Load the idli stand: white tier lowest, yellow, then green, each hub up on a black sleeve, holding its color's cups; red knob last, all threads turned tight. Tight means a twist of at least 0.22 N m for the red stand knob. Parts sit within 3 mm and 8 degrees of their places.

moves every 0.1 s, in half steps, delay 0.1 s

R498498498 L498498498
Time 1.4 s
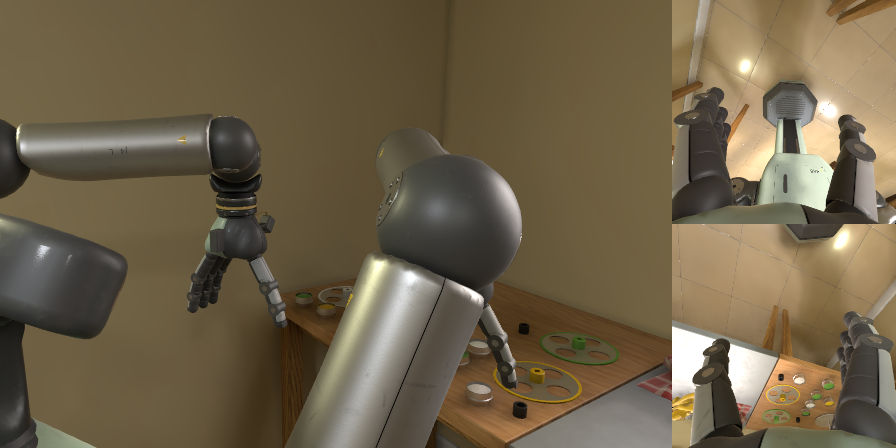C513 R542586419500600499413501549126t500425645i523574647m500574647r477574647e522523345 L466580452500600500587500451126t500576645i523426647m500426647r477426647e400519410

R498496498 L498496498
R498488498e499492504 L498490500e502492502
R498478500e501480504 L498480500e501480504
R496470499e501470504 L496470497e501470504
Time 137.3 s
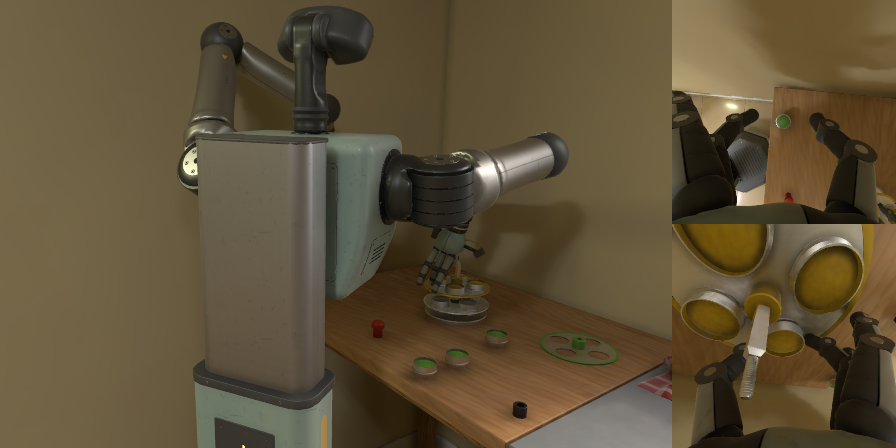C513 R576623618478597514446500416047t500466645i523579645m500531647r477578645e610529539 L475572632471587540581500559060t500540645i523399631m500462647r477398629e435471585

R499478496t500495500i500501499m500505500r500502499
R499462494t500491500i500512493m500509500r500513493
R497450479t500493500i500514492r500514492
R492448458t500496500i500516490r500514492
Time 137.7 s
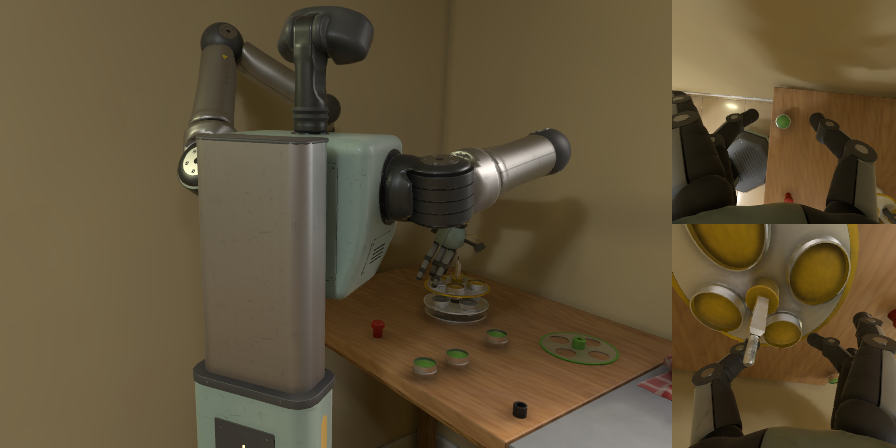C513 R576616616478597514446500416061t500459645i523588640m500538647r477587640e612525536 L475572632471587540581500559060t500540645i523399631m500462647r477398629e435471585

R487456430500498500500i500513491r500512491e533474450
R484464409502496502500i500509493r500510492e541480435
R494480398501496504500i500506495r500507494e549494420
R506492396501496504500
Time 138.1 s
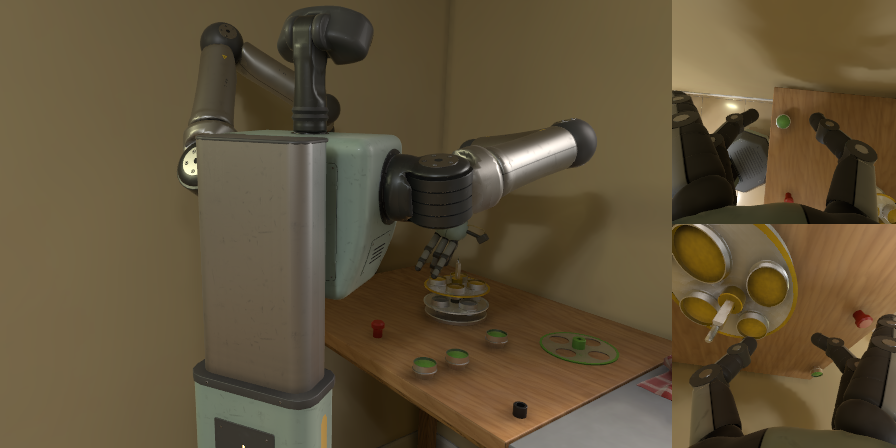C513 R573609601477596515447500415064t500458645i523600631m500540647r477599632e618521526 L475572632471587540581500559060t500540645i523399631m500462647r477398629e435471585

R516504395501496504500
R518512396503496506500r500501499
R519518394503498506500
R516520395503498506500
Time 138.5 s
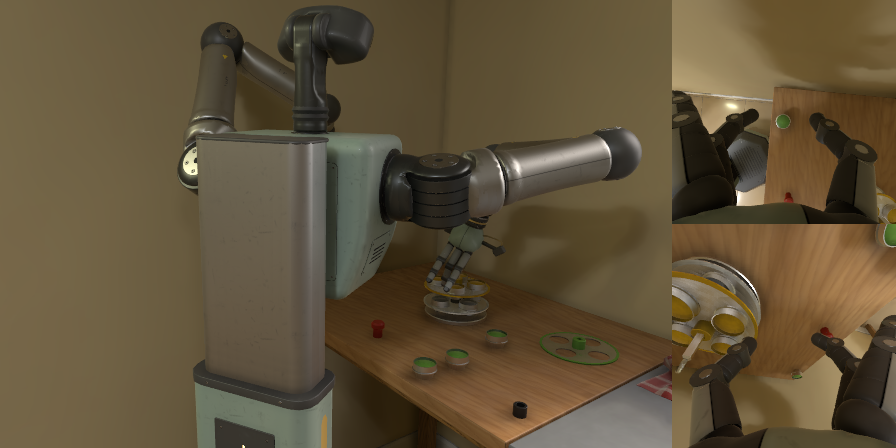C513 R577611576472595517449501414064t500458645i523602630m500540647r477602629e630526499 L475572632471587540581500559060t500540645i523399631m500462647r477398629e435471586

R516522397503498506500
R516522395501500506500
R516522397501500506500
R516522399503500506500
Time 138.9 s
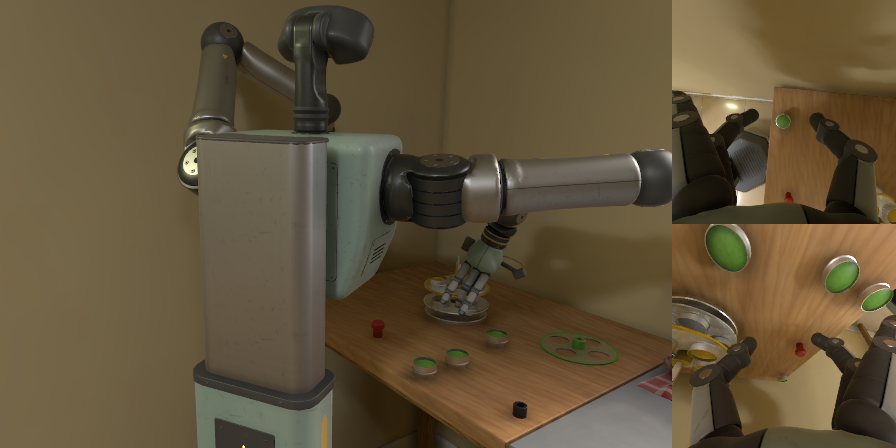C513 R581615556468593519450500414064t500458645i523602630m500540647r477602629e633532479 L475572632471587540581500559060t500540645i523399631m500462647r477398629e435471586

R516522397503498506500
R516522397503498506500
R516522397503500506500
R516522397503500506500e440538379
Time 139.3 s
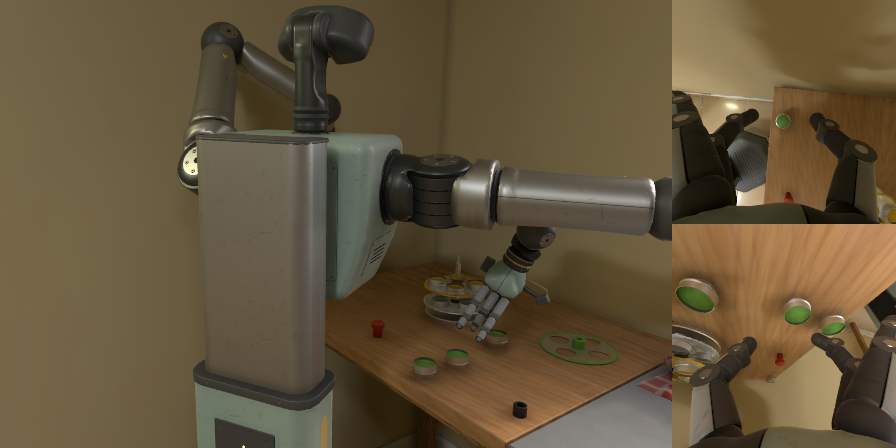C513 R585620531463590521450500413064t500458645i523602630m500540647r477602629e625541444 L475572632471587540581500559060t500540645i523399631m500462647r477398629e436471586

R516522397503500506500e431536386
R514522399503500506500e423530397
R516522399503500506500e425502411
R516524399503498506500
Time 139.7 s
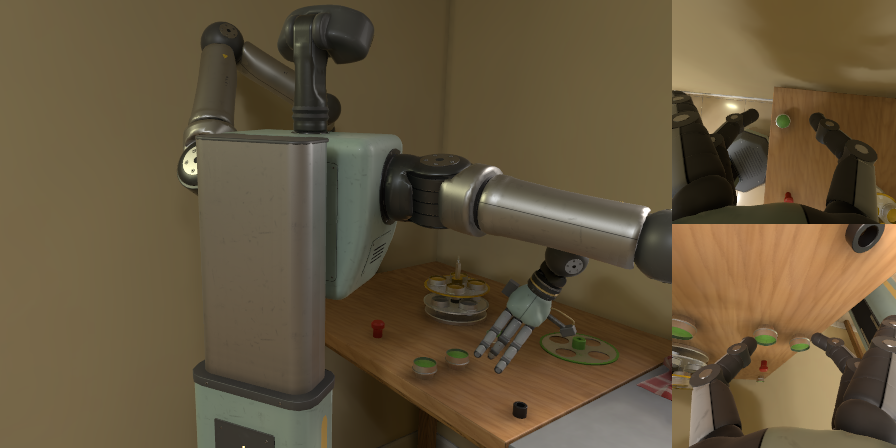C513 R588625511459588524450500413064t500458645i523602630m500540647r477602629e613547425 L475571632471587540581500559060t500540645i523399631m500462647r477398629e436471586

R515526403501498504500e437472441
R512524415502500502500e450464455
R509522437
R504516458
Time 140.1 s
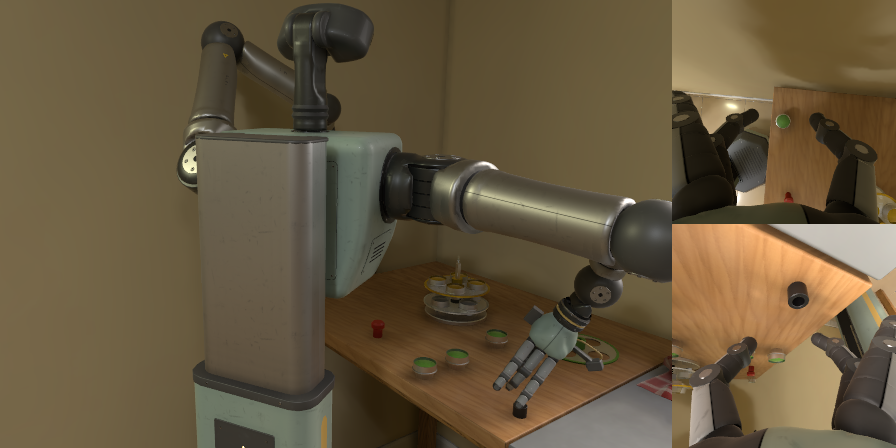C513 R592631491456586525451500413064t500458645i523602630m500540647r477602629e598542411 L475572632471587540581500559060t500540645i523399631m500462647r477398629e436471586

R500506482
R499502494
hold
hold
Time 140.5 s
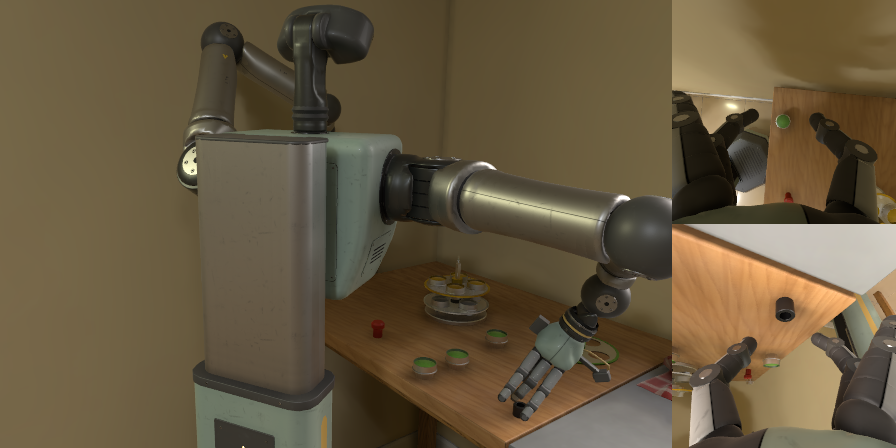C513 R592632487456586525451500413064t500458645i523602630m500540647r477602629e595540408 L475572632471587540581500559060t500540645i523399631m500462647r477398629e436471586

hold
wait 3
R496498501
hold
R498498500
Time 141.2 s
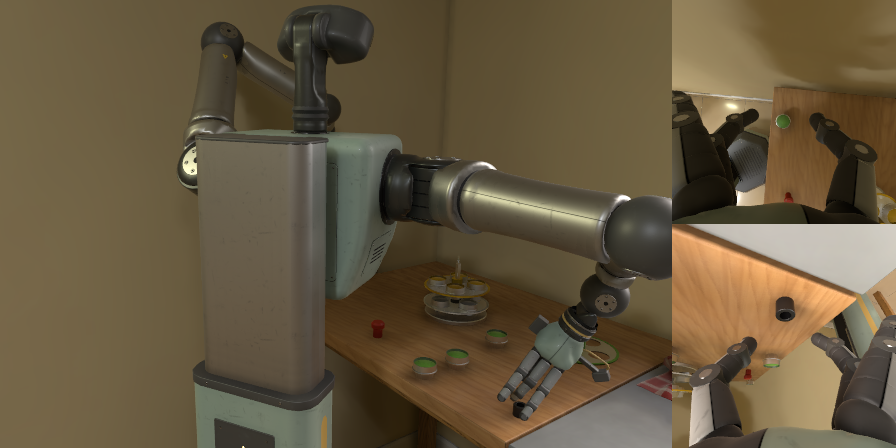C513 R592632488456586525451500413064t500458645i523602630m500540647r477602629e595540408 L475572632471587540581500559060t500540645i523399631m500462647r477398629e436471586

hold
R499504496t500503500m500497500
R499514492t500507500m500493500
R499526492t500510500m500490500
R499540494t500512500m500488500
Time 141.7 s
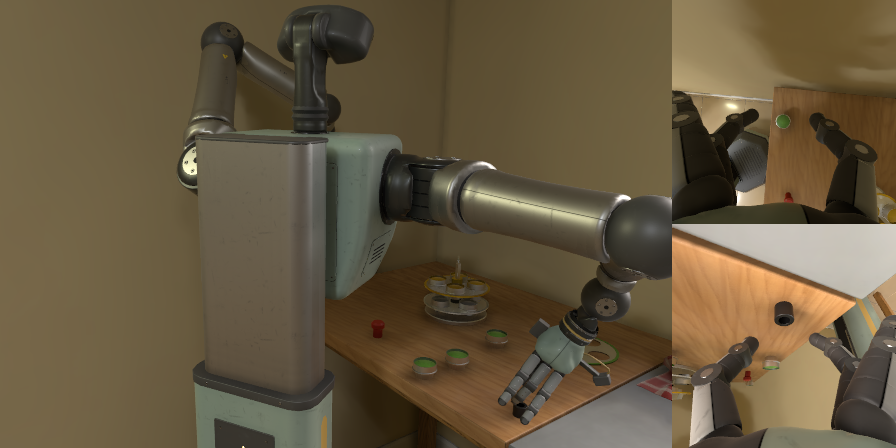C513 R592635486456586524451500413053t500463645i523602630m500534647r477602629e596540409 L475572632471587540581500559060t500540645i523399631m500462647r477398629e436471586

R499542496t500512500m500488500e513510510
R498530498t500512500m500488500e509510507
R498516500t500512500m500489500e505506505
Rt500503499m500496499r500500501e504502503
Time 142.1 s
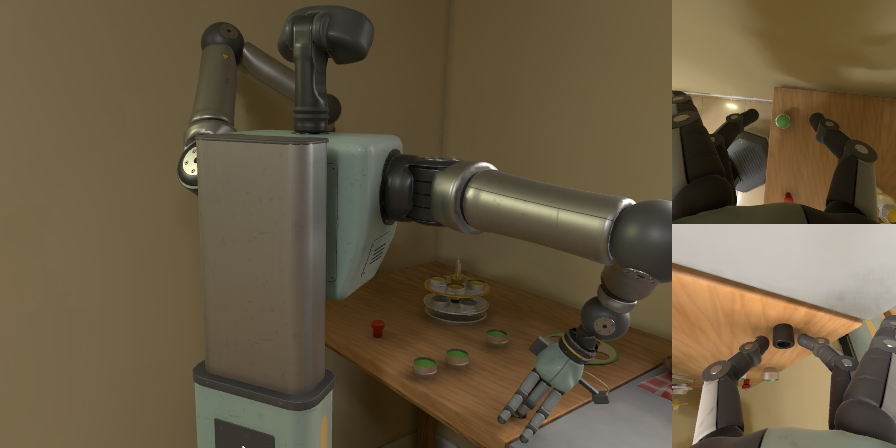C513 R592642486456586524451499413029t500475645i523602630m500522647r477602629e598542410 L475572632471587540581500559060t500540645i523399631m500462647r477398629e436472586

Rt500507498i500498502m500491497r500496503
Rt500501500i500500499m500498500r500499500
Rt500505499i500499500m500494499r500499500
Rt500508498i500497502m500488497r500499500
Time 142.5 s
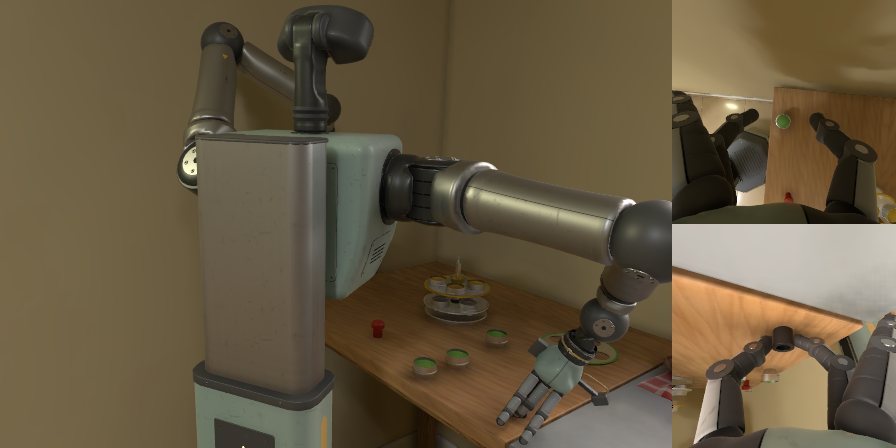C513 R592643486456586524451499413022t500479645i523600631m500518646r477598633e598542411 L475572632471587540581500559060t500540645i523399631m500462647r477398629e436471586

Rt500510497i500495504m500485495r500497502
Ri500495504r500496503
Rt500510497i500496503r500497502
Ri500497502r500499501
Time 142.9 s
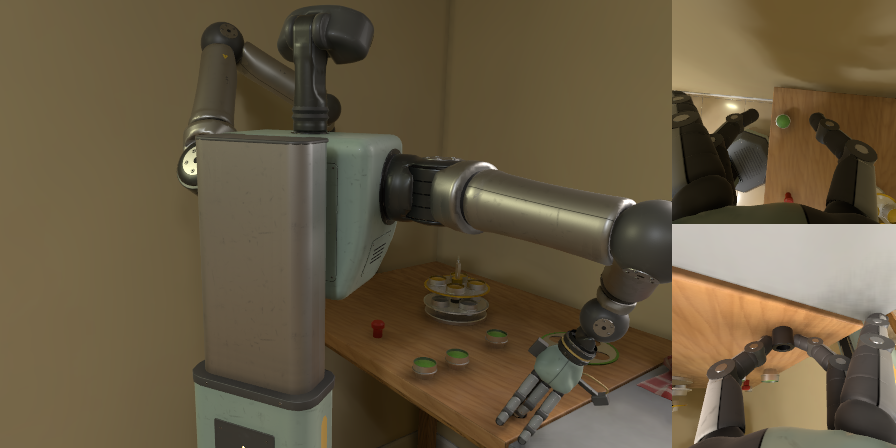C513 R592643486456586524451500413019t500480645i523592638m500517646r477590639e598542411 L475572632471587540581500559060t500540645i523399631m500462647r477398629e436471586

hold
Rr500501499
hold
Ri500506496m500486494r500502498
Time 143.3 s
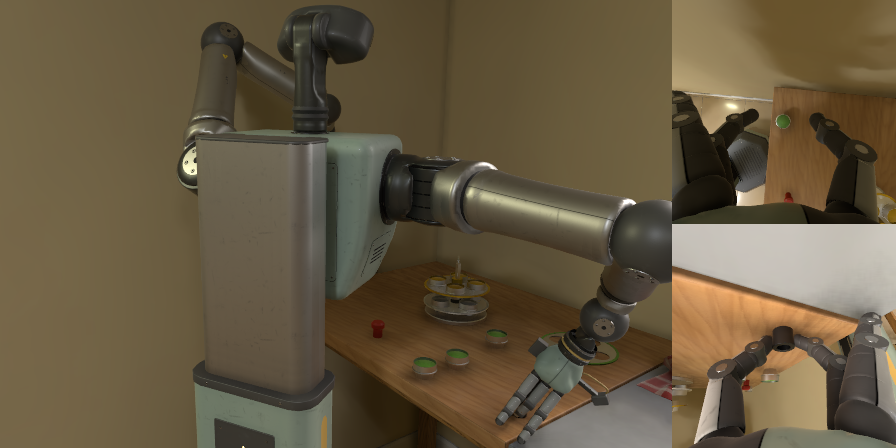C513 R592643486456586524451499413019t500480645i523588641m500517646r477589640e598542411 L475572632471587540581500559060t500540645i523399631m500462647r477398629e436471586

Rr500504497
Ri500506496r500505496
Ri500506496r500506496
Ri500506496r500506496
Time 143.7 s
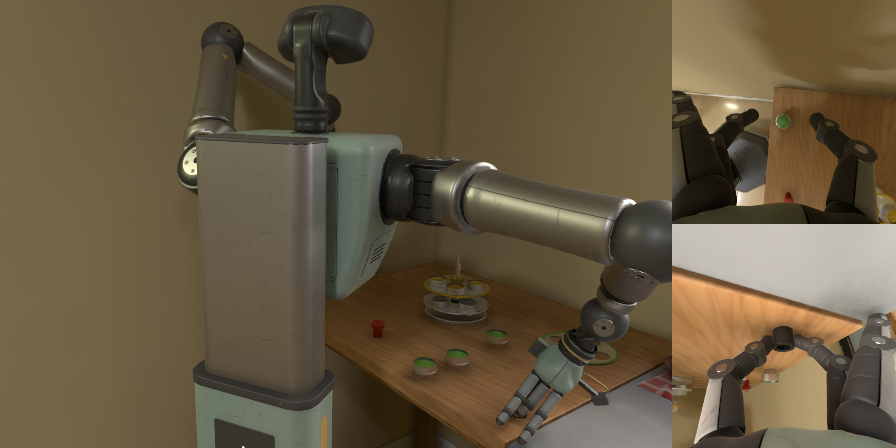C513 R592643486456586524451499413019t500480645i523594637m500517646r477593637e598542411 L475572632471587540581500559060t500540645i523399631m500462647r477398629e436471586

Rr500505496
Ri500502498r500502498
hold
hold
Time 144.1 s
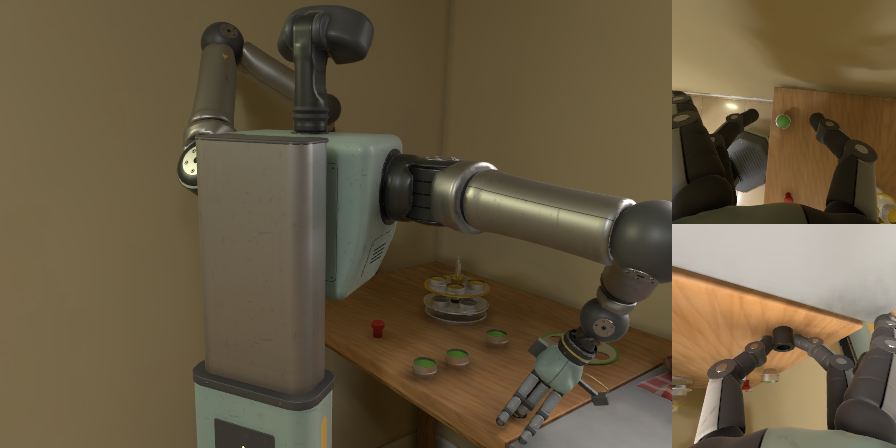C513 R592643486456586524451499413019t500480645i523598633m500517646r477596635e598542411 L475572632471587540581500559060t500540645i523399631m500462647r477398629e436471586

hold
R498488498
R498474500502498498500
R496450501
R496430512500500500500e485496490
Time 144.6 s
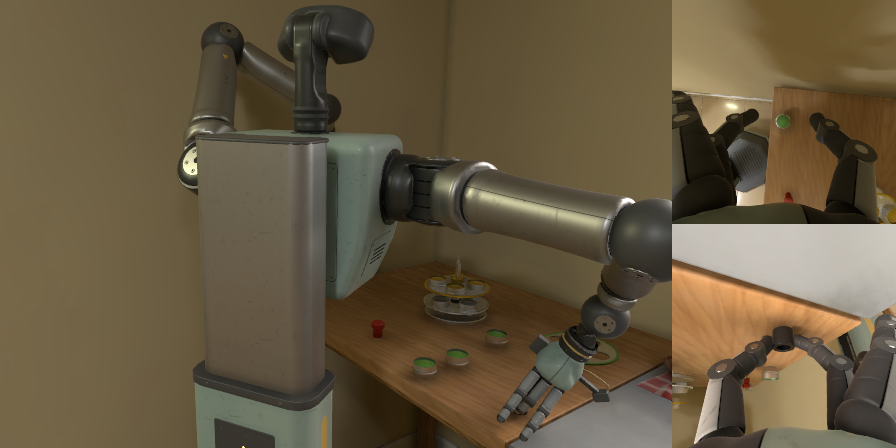C513 R592639486456586525451501413019t500480645i523598633m500517646r477595636e596540409 L475572632471587540581500559060t500540645i523399631m500462647r477398629e436471586

R495436540
R494450572
R495462594
R496466602e576510567
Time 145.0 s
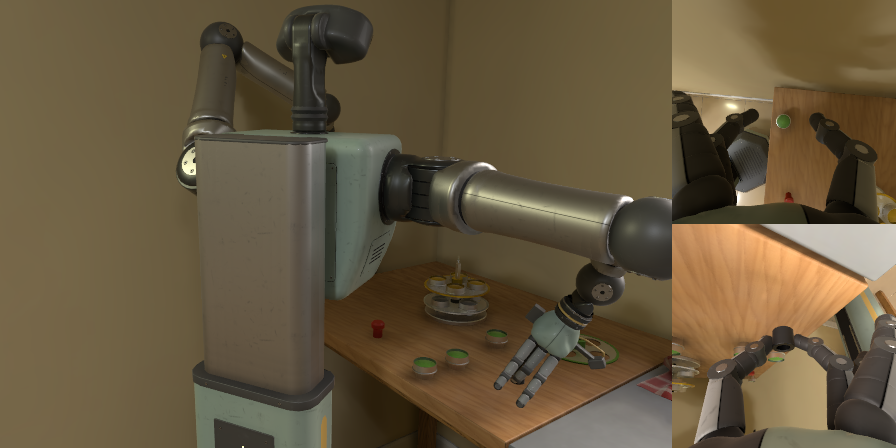C513 R592626497457587525451500413019t500480645i523598633m500517646r477595636e603541415 L475571631471587540581500559060t500540645i523399631m500462647r477398629e436471586

R494468604e576510577
R494468602e573504583
R494468600500500500500
R492468600
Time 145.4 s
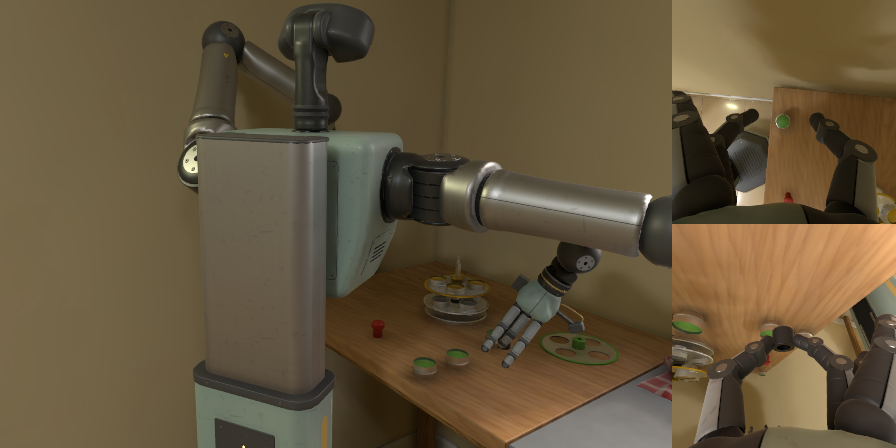C513 R591620520456587525451500413019t500480645i523598633m500517646r477595636e619542433 L475572632471587540581500559060t500540645i523399631m500462647r477398629e436472586

R494466602
R494468602
R494468602
R496468604
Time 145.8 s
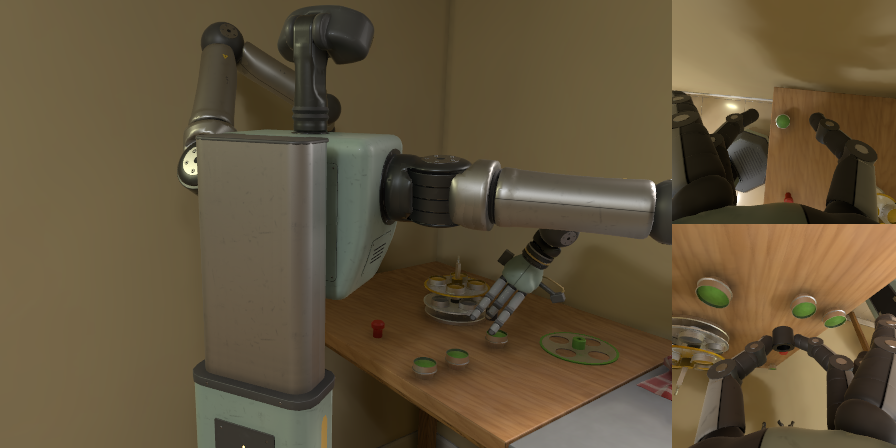C513 R591614540456586524451500413019t500480645i523598633m500517646r477595636e627539449 L475572632471587540581500559060t500540645i523399631m500462647r477398629e436471586

R494468602
R494468602e516474603
R494468602e508472604
R496468602
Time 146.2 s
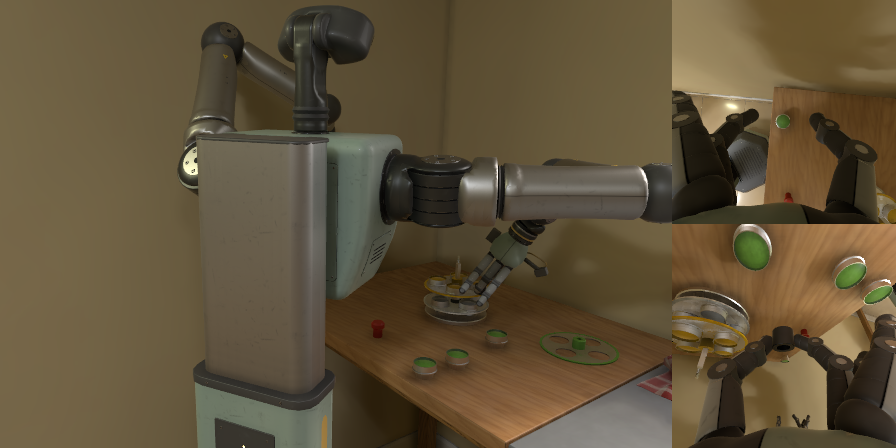C513 R590607566456586525451500413019t500480645i523598633m500517646r477595636e633534478 L475572632471587540581500559060t500540645i523399631m500462647r477398629e436471586

R494468602
R494468602
R494468600
R494468602
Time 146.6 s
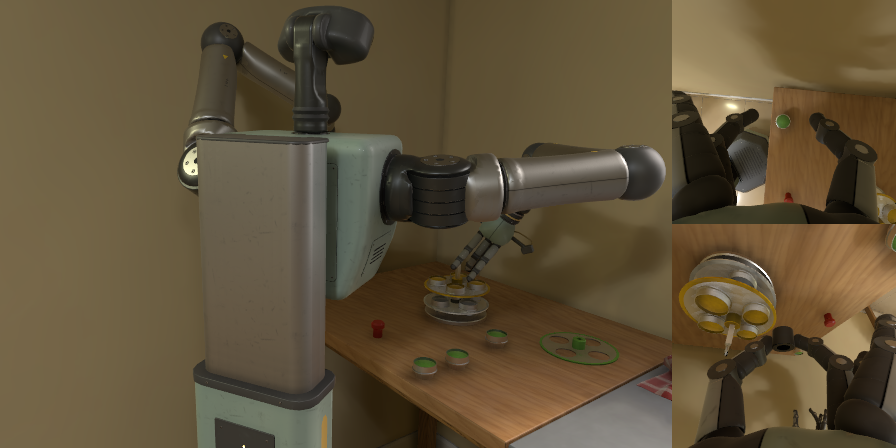C513 R589601589456586525451500413019t500480645i523598633m500517646r477595636e631530500 L475572632471587540581500559060t500540645i523399631m500462647r477398629e436471586

R495472598
R494478590
R495488566
R497498540
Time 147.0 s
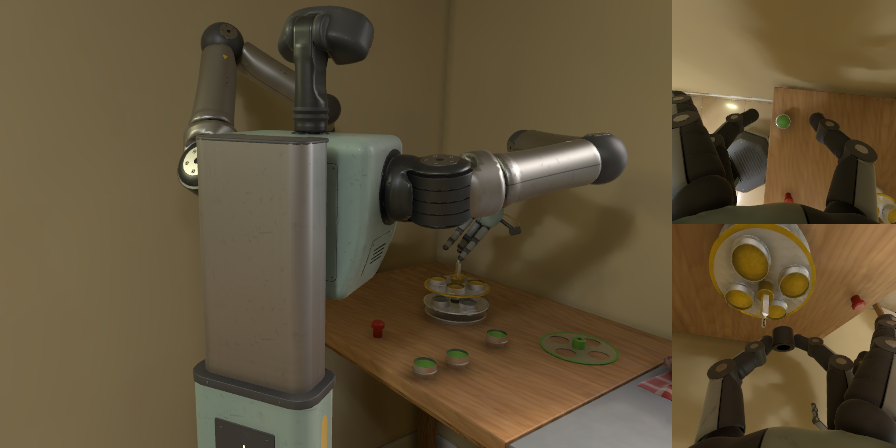C513 R588596610456586525451500413019t500480645i523598633m500517646r477595636e624526518 L475572632471587540581500559060t500540645i523399631m500462647r477398629e435471585

R500500516
hold
hold
hold
